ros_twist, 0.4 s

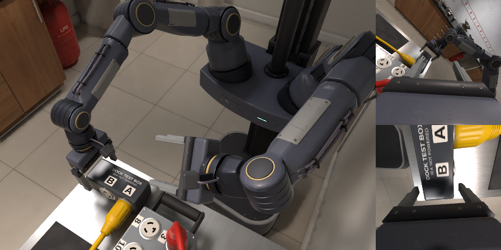R 652 -208 54, -1 12 -99, 99 13 0, 102. L 642 28 309, 8 -90 -42, -71 -35 61, 76. Camera 883 276 821, -52 -39 -76, -60 80 0

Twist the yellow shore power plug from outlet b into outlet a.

right_twist: {linear: {x: 0.001, y: -0.020, z: 0.169}, angular: {x: 0.00, y: 0.00, z: 0.00}}
right_gripper: {position: 0.102}
left_twist: {linear: {x: 0.000, y: 0.000, z: 0.000}, angular: {x: 0.00, y: 0.00, z: 0.00}}
left_gripper: {position: 0.076}
